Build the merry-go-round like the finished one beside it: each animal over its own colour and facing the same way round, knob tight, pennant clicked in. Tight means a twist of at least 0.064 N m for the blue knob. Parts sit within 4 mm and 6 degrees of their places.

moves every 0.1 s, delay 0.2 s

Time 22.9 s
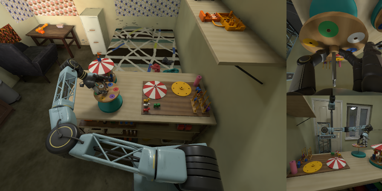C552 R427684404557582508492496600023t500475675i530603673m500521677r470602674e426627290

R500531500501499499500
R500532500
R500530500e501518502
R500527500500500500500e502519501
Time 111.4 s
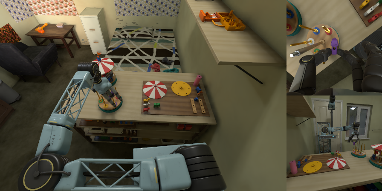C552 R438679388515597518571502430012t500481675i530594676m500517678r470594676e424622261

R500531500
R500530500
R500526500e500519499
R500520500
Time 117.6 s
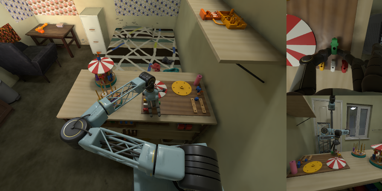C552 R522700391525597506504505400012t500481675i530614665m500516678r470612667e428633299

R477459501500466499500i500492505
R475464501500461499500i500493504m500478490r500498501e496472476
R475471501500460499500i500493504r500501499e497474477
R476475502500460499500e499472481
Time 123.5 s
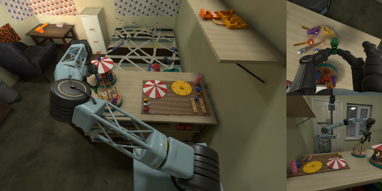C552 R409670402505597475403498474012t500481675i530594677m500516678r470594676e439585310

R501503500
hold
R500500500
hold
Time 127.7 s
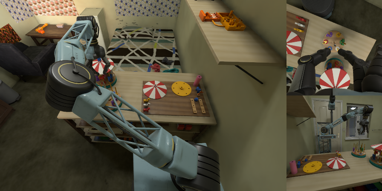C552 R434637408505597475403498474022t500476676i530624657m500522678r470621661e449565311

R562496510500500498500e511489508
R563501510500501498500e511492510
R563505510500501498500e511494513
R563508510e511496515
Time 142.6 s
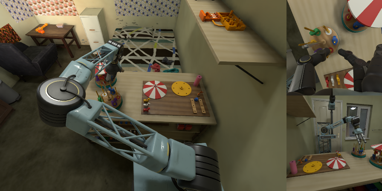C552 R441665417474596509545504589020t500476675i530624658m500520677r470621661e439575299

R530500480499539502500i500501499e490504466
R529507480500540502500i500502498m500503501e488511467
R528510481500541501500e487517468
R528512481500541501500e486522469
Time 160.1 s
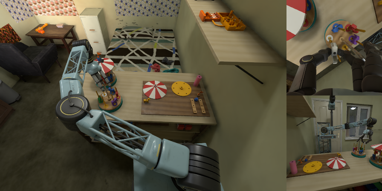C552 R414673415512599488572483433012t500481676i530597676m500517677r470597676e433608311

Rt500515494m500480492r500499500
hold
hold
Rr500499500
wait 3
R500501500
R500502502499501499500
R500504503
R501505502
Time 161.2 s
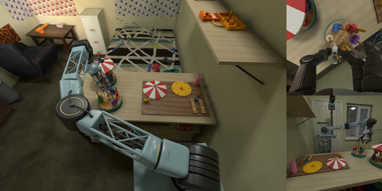C552 R414673416513598488572482433012t500481676i530597676m500517677r470595676e434608312

R500505500
R500505500e499506500
R500505500
R500503500
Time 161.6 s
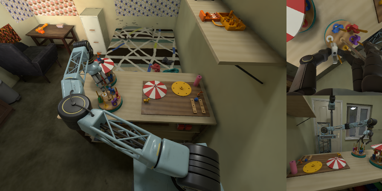C552 R414675416513598487571482432012t500481676i530597676m500517677r470595676e434610313

hold
R501500500
hold
R500502500
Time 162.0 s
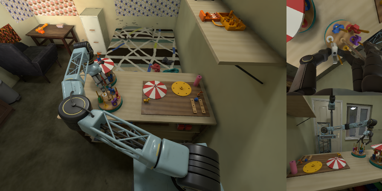C552 R414676416513598487571482432012t500481676i530597676m500517677r470595676e434611313

R500510500
R500520500
R500527499e498514498
R501528500e498517499
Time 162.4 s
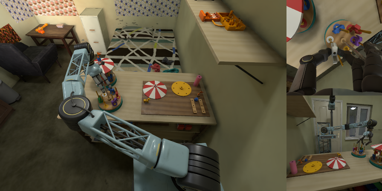C552 R414681416513598487571482433012t500481676i530597676m500517677r470595676e433613313

R501526499e498515499
R500520500500500501500e499510500
R500514500
R501507500t500511496m500486495
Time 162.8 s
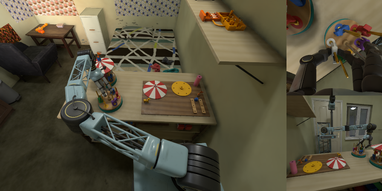C552 R414692416513598487572482433012t500481676i530597676m500517677r470595676e433618313

Rt500503499m500496499
R500499500500499500500t500499500m500501500
R500499500
Rt500499500
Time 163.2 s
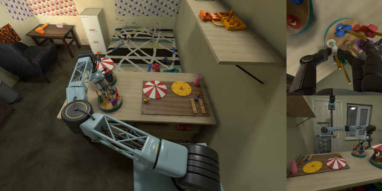C552 R414693416513598487572482433015t500480676i530597676m500518678r470595676e433619313

Rt500499500m500500499
Rt500497500m500503500
Rt500494500i500510494m500506500r500511494
Ri500516490r500517491
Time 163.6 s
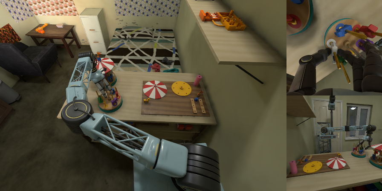C552 R414693416513598487572482433018t500478676i530597676m500519677r470595676e433619313

Rt500497500i500520487r500517490
Ri500516489r500515490
R500498500i500512491r500513490
R501488500i500507494m500500501r500510492
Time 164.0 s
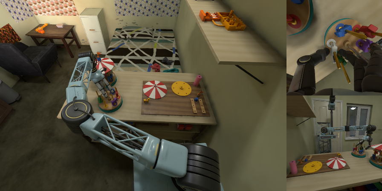C552 R414693416513598487572482433027t500473676i530617663m500525677r470613666e433619313

R501475500i500504496r500507495
R500461500r500504497e502481500
R501454500500499500500t500502500i500502499m500498500e502481501
R504454501500496500500t500503499i500501500m500496499e503478500
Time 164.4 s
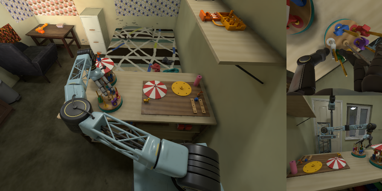C552 R414684416513598487572482433028t500473676i530623658m500525678r470624657e433614313

R509460502500491499500t500507498i500496504m500489497r500496504e503480501
R517469505499481499500t500502499i500499501m500496499r500499500e503484500
R526479508499472498500t500500501i500501499m500502501r500501499e502484497
R532489510499466498500t500498501e503474493
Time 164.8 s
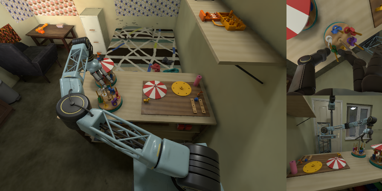C552 R418667417515598489581482445016t500478675i530622660m500517677r470622659e434606312

R534497509500463498500e506459490
R534503509500462497500e510450489
R532507508501462497500e509459489
R531509508501463497500
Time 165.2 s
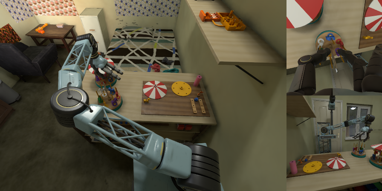C552 R432665422521598498598479494022t500476676i530623658m500522678r470625657e437590310

R531511507502464497500
R531511506502464498500
R531511504502465498500e504479487
R532511503502465498500e506478489
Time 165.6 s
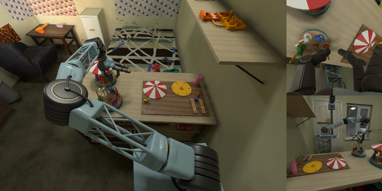C552 R445669425521597510586477545022t500476676i530623658m500522678r470625657e440579305

R531512500502466498500
R530510499503468498500
R529510497503469499500
R528510496502470499500e524464504
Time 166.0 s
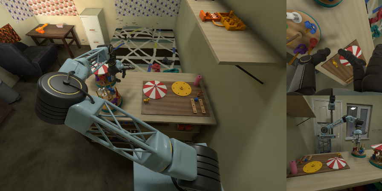C552 R458673426515596522553474581022t500476676i530623658m500522678r470625657e444567302

R529510495502472499500e528464509
R531511491501475500500e533463512
R536513488501478500500e537464516
R540515483501485500500
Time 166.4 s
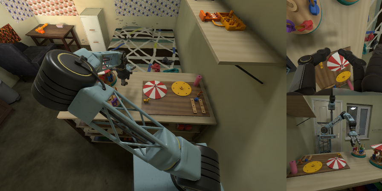C552 R470678424505596528515471595022t500476676i530623658m500522678r470625657e457552306

R542516477
R544519472500499500500
R547522469e531480515
R545524471e532484519
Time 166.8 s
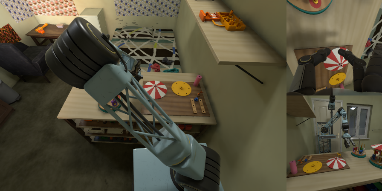C552 R488685415500595530502470595022t500476676i530623658m500522678r470625657e471539312

R537525475e527491522
R528526481e522498524
R518527488e520502526
R511522493e515505522
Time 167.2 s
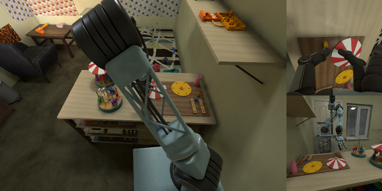C552 R503696404500595530502470595022t500476676i530623658m500522678r470625657e484534321

R505515497e507505514
R501508498e502504507
R500504500e500502504
R501502500e500501502
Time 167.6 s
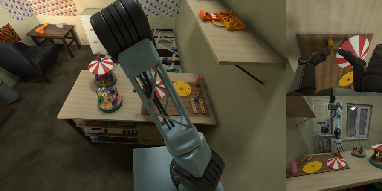C552 R506703402500595530502470595022t500476676i530623658m500522678r470625657e488536328

Re500501501
R500500500
hold
hold
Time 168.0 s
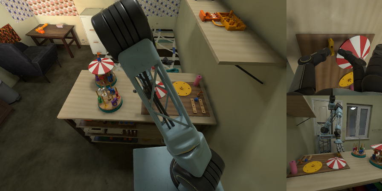C552 R506704402500595530502470595022t500476676i530623658m500522678r470625657e488536329

R498508500
R497516500500499499500
R498520500
R499518499t500502500m500498500
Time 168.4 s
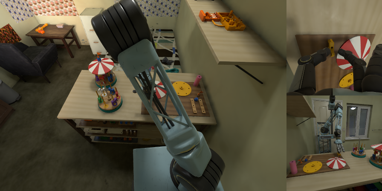C552 R506707403501595530502470595022t500476676i530623658m500522678r470625657e486539331

R500514499t500505500m500495500
R500509500m500495500
Rt500505500m500494500
Rt500502499i500501499m500496498r500499501
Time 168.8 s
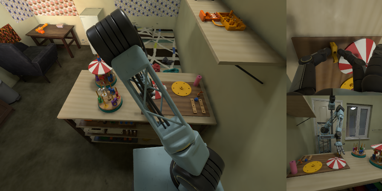C552 R506713402501596530501470595017t500479676i530623658m500519679r470625657e480545333

Rt500507497i500498501m500487495r500495505
R500499500499499500500t500512495i500495505m500480491r500493506
R499490500t500514494i500492506m500479491r500493506
R498479500t500515494i500493506r500492506
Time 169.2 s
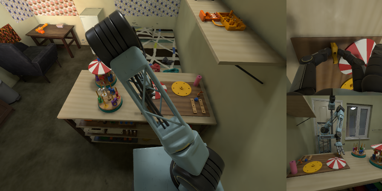C552 R506713402501596529501471596013t500480676i530619662m500517678r470621660e481545333

R493471498i500492506r500492506e511477480
R487469497i500492505r500492506e493483469
R482468496i500493505r500492505e484487463
R476468495i500495503r500492505e486487462
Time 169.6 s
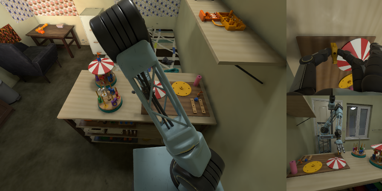C552 R502702402500596529500471596012t500480675i530610669m500516677r470612667e485536325

R469467494500501500500i500495503r500494504e489486461
R464468493i500499500r500493504e488489461
R461470493499503500500i500498501r500496502e486493462
R460473493497505500500i500498501r500498501e487496467
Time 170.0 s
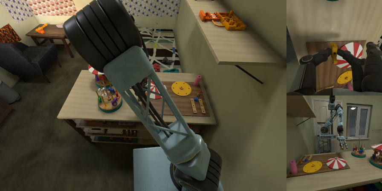C552 R490688399500596529501471596012t500480675i530603673m500516677r470604673e480530309

R457473492496506500500i500496502r500498501e490497471
R454473491495507500500e486501471
R450472491495509501500e480507470
R446473491495509501500i500497501e477511472
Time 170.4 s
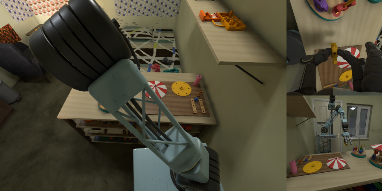C552 R472676395503597524509476597012t500480675i530601674m500516677r470600674e475529295

R443473490495508501500e479511475
R442475489496506501500i500497501r500499500e482511478
R443479489i500497501e483511481
R444486489499501500500r500498500
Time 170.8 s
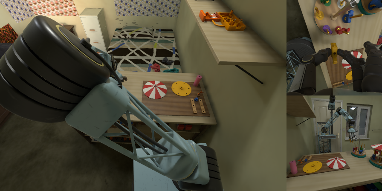C552 R448665391504598517521482596012t500481675i530597675m500516677r470599675e466534284

R451495491r500497501
R460508493
R473518495
R486524497
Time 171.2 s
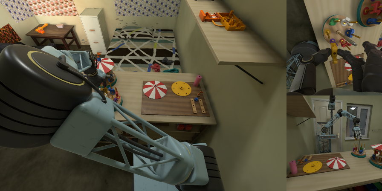C552 R427663386505599516522483596012t500481675i530595676m500516677r470596676e459540279

R496522499e491511503
R500515500
R501508499
R500504500
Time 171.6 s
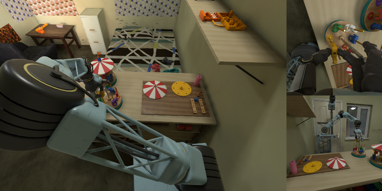C552 R423671385505599516522483596012t500481675i530595676m500516677r470596676e455545280

hold
hold
hold
hold
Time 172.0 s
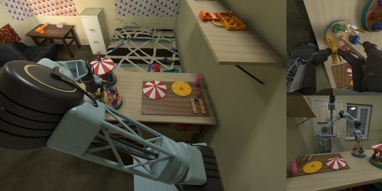C552 R423672385505599516522483596012t500481675i530595676m500516677r470596676e454545281

R501500500
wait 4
R500500500
R500503501
R501505501501500500500
R501506500
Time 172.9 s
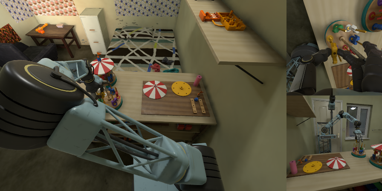C552 R423673386504599516522483596012t500481675i530595676m500516677r470596676e454545281

R500505499
R500505500
R500505501
hold
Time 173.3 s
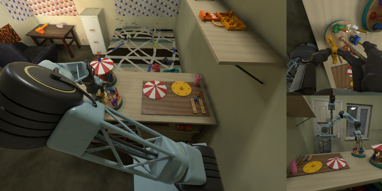C552 R423675386504598517522482596012t500481675i530595676m500516677r470596676e453546281

hold
hold
R501510500
R501520500
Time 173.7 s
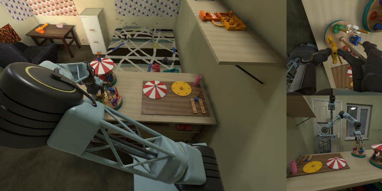C552 R423676386504598517522482596012t500481675i530595676m500516677r470596676e453547281

R501528500
R500528499500499500500m500481493r500499500
R501526499e490514506
R501522500e491513504
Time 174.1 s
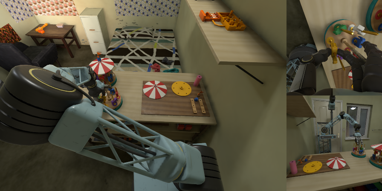C552 R424686386505598517521482596012t500481675i530595676m500516677r470595676e450551285

R500514500500500500500e495508503
R500507500t500511496m500485495e498504503
R500502500t500504499m500495499
Rt500499500m500500499
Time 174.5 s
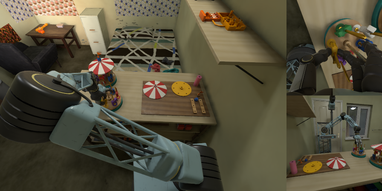C552 R424693386505598517521482596012t500481675i530595676m500517678r470594676e448555286

Rm500500499
Rt500499500m500500499
R500499500500499500500m500501500
Rt500497499i500502499m500503500r500502499
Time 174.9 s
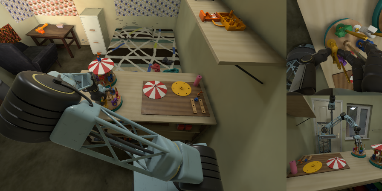C552 R424694386505598517521482596016t500479676i530595676m500518678r470594676e448555286

Rt500495499m500505500
R501500500t500496500i500504498m500504500r500503499
Ri500514492r500516492
Ri500517490r500520488
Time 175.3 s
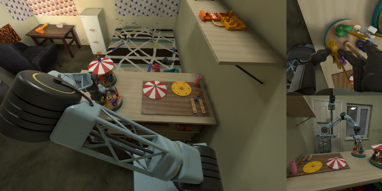C552 R424693386505598517520482596024t500475675i530597675m500523678r470596675e448555286

R500498500i500516490r500519488
R500491500i500513491r500514490
R500481500i500510493r500509493
R501470499i500508494r500505496
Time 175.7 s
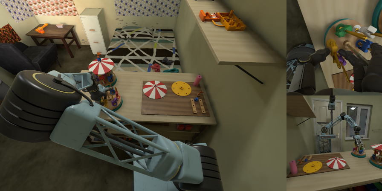C552 R424692386505598517520482596025t500474676i530615664m500523678r470619662e448554286

R501463499i500505496r500503497
R500459500
R500459500i500502498e511485488
R500463500r500503497
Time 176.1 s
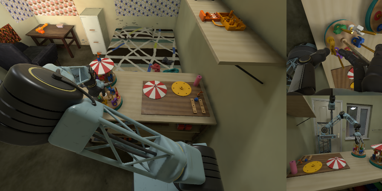C552 R424677386504598517520482596025t500474676i530623658m500523678r470623659e453547282

R500468500r500505496
R501475500
R501481500r500503497
R500489500
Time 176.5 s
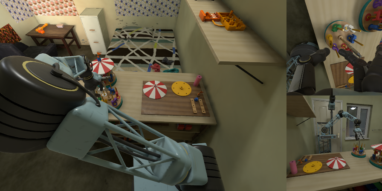C552 R424663385504598517520482596025t500474676i530625657m500523678r470624657e458541278

hold
hold
hold
hold
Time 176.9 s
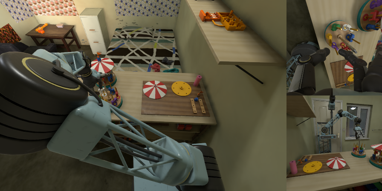C552 R424660386505598517520482596025t500474676i530625657m500523678r470625656e459540278

Re492507493
Re486514488
Re484517486
Re484517487
Re484518487
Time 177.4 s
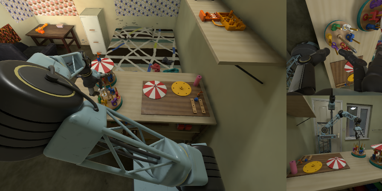C552 R424660386505598517520483596025t500474676i530625657m500523678r470625656e454544274

Re484519488
Re484520488
Re484521488
Re485522489
